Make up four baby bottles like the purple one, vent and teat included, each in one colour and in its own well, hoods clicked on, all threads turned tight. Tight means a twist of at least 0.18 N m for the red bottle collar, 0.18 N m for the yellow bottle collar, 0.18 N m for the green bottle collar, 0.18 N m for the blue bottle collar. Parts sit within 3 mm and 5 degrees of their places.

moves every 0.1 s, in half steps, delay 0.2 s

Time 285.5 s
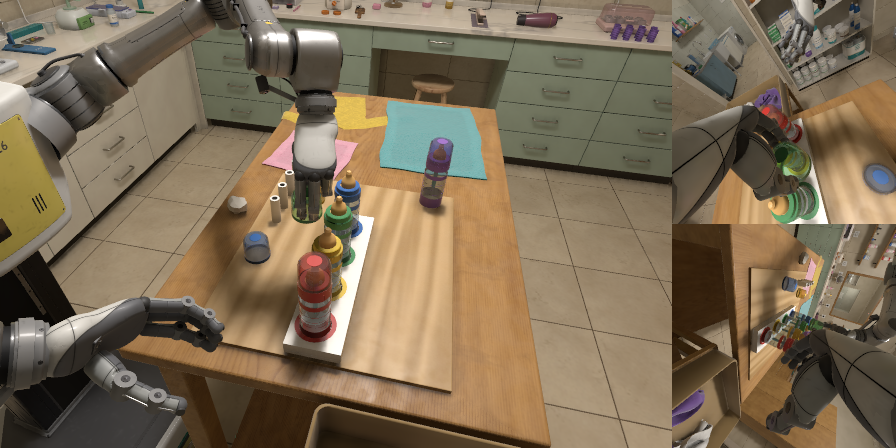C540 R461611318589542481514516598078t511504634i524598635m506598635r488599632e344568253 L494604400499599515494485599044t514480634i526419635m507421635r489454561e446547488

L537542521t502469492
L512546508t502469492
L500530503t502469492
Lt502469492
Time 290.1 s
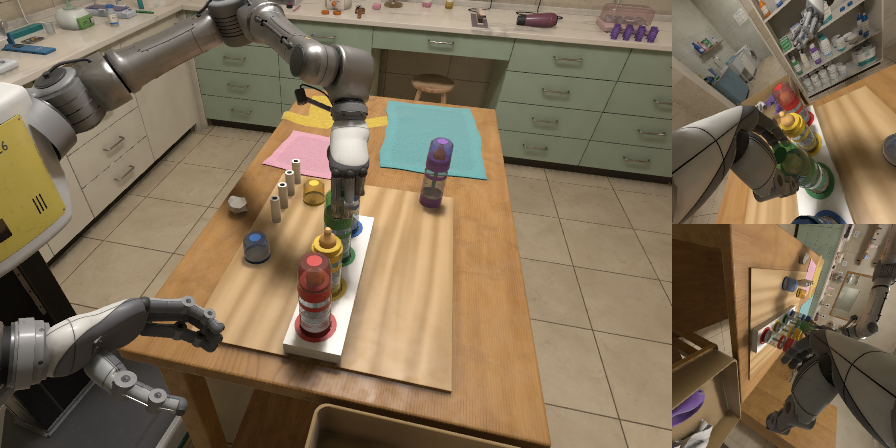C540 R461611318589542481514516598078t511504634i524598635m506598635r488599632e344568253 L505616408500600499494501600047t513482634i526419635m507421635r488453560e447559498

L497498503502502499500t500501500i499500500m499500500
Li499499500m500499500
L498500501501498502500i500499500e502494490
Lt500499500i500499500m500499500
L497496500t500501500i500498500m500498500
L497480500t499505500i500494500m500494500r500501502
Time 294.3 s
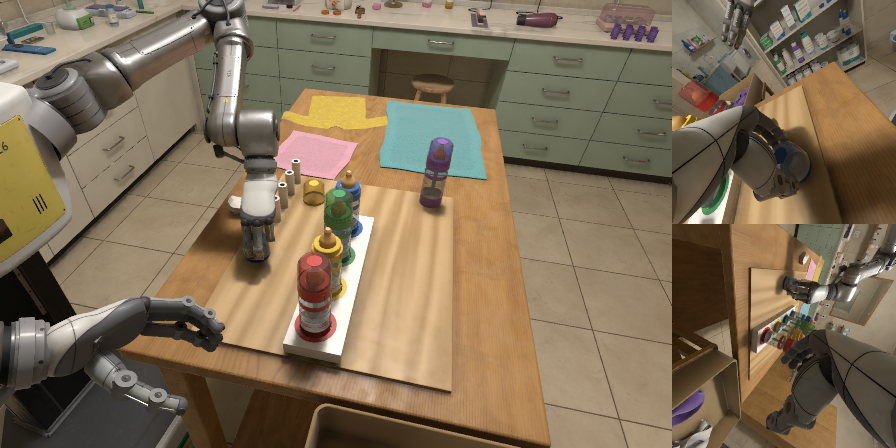C540 R461611318588542481514516598078t511504634i524598635m506598635r488599632e344568253 L463646414500600500493500600045t513481634i525420635m507420635r489456568e436562516

L561412516508488503500t502469492r500500497
L563410517510488502500t502469492i498516497r500499497
L563410517508488501500t502469492r500499497
L563410517508486501500t502469492r500499497e505472478
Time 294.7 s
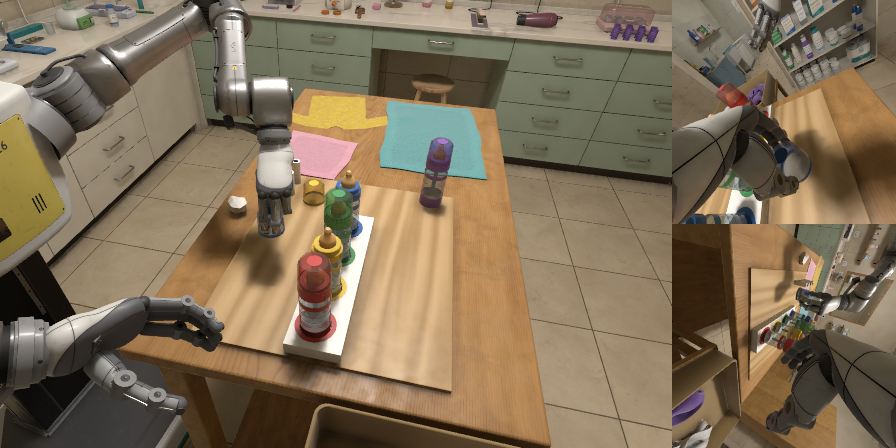C540 R461611318589542481514516598078t511504634i524598635m506598635r488599632e344568253 L474628417498600505485495599044t513481634i527421635m507421635r489456564e434555515

L563412517508486501500t502469492e509472471
L565414518508486501500t502469492r500499498e513474465
L575432520510484502500t502469492r499498499e522480458
L587454525513482502500t502469492e529486451
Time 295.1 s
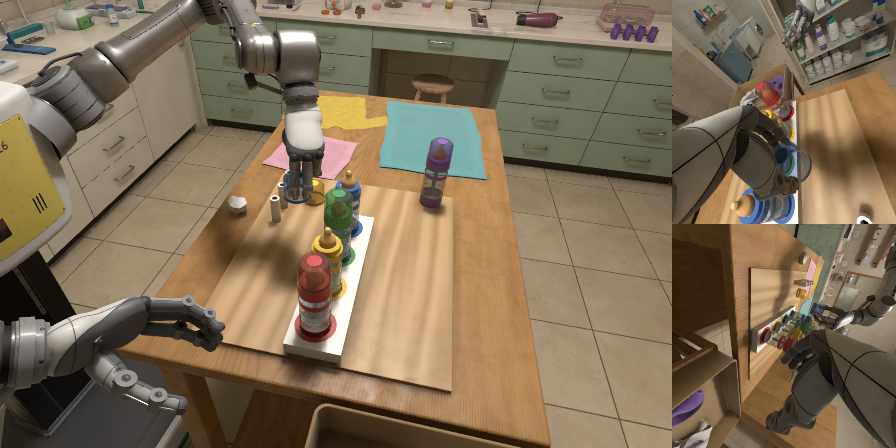C540 R461611318589542481514516598078t511504634i524598635m506598635r488599632e344569253 L488610421496599510476489596044t513481634i526421635m507421635r489455561e434549510

L587486525513482502500t502469492
L581514523511482501500t502469492
L553538515507488499500t502469492
L519550507t502469492
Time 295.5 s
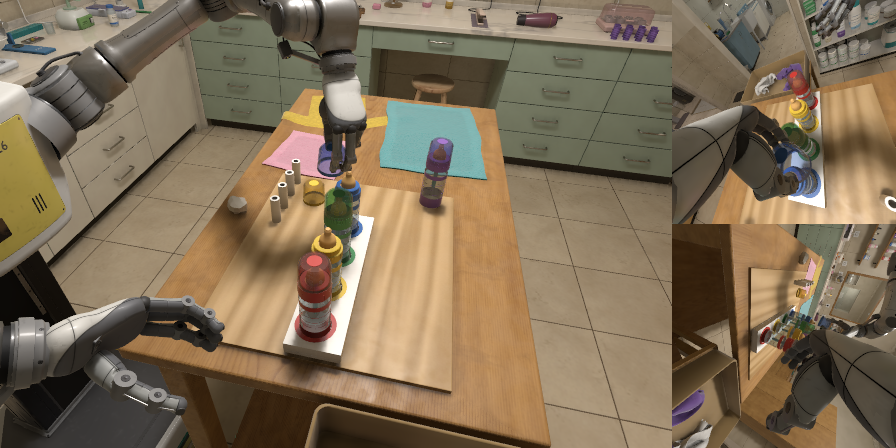C540 R461611318588542480514516598078t511504634i524598635m506598635r488599632e344568253 L506602426492598517464481591044t513481634i526421635m507421635r488453560e441548501

L501538504t502469492
Lt502469492m500515496
Lt502468492
Lt502468492
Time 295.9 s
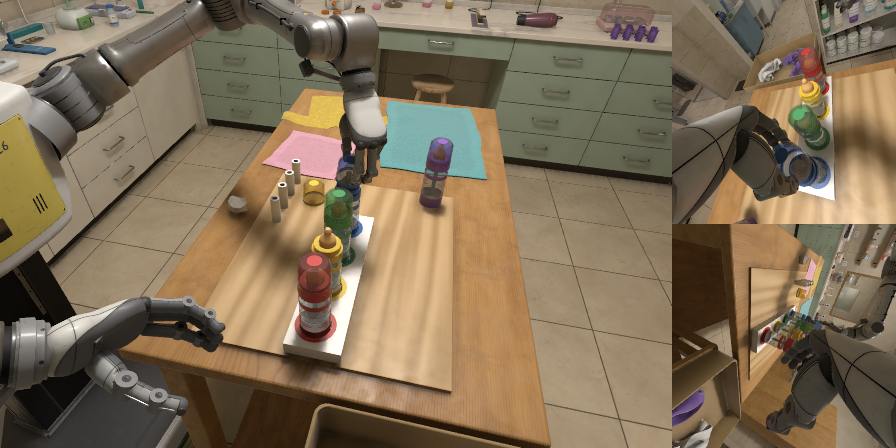C540 R461611318589542481514516598078t511504634i524598635m506598635r488599632e344568253 L511610428491598519461479590045t513481634i526420635m507421635r488453560e442551500

Lt502468491
Lt502468492m499516495
Lt502468492
L499498498t502468491
L500502497t502468491
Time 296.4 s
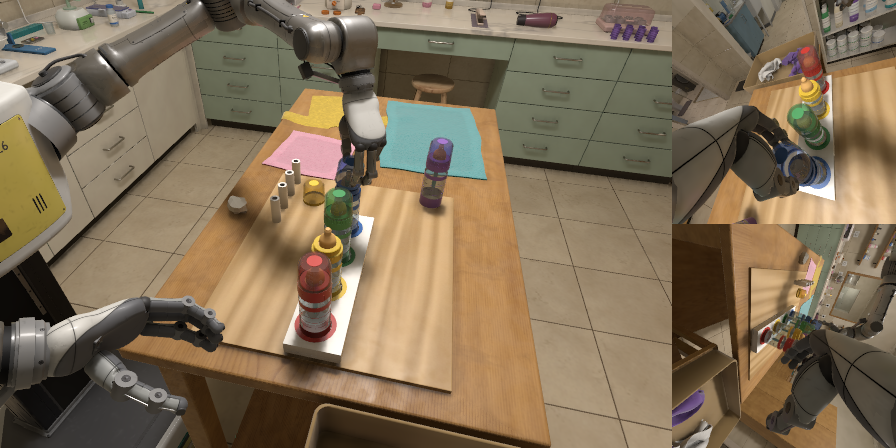C540 R461611318588542481514516598078t511504634i524598635m506598635r488599632e344568253 L511610427492598519461479590046t513482634i527420636m507420635r488453560e442551500

L500508497t502468491
L499512498t502467491m500515495
L497510503t502467492
L495506504t502467492
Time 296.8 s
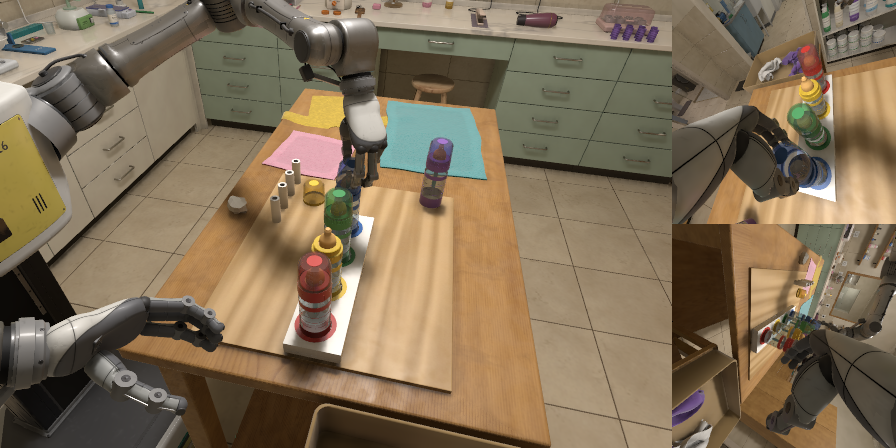C540 R461611318588542481514516598078t511504634i524598635m506598635r488599632e344568253 L511612427492598519461479590046t513482634i527420636m506421635r488453560e443552500

L495500507t502467492
L494498508t502467492e497496500
L494498511496500498500t502467492
L494500511490500495500t502467491
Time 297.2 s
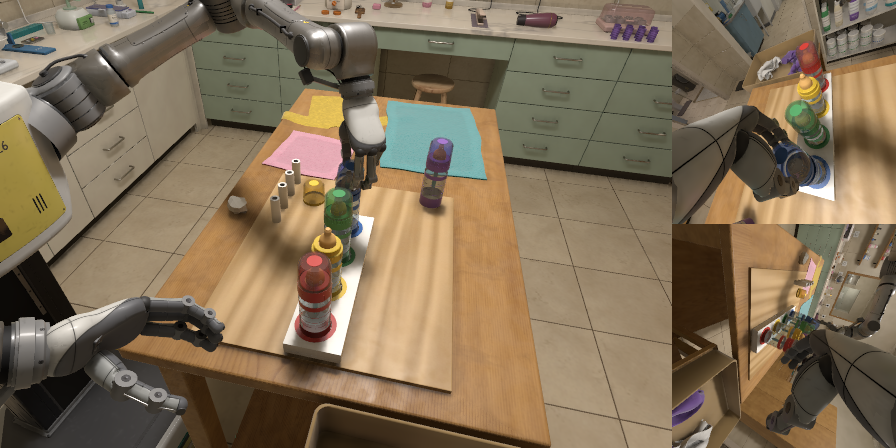C540 R461611318589542481514516598078t511504634i524598635m506598635r488599632e344568253 L511613428492598519461480590046t513482634i527420636m507421635r488453560e442552501

L494502511484500493500t502467491
L494504511481500493500t502467491i497517496
L495506510482500492500t502467492
L495506507485500492500t502467492
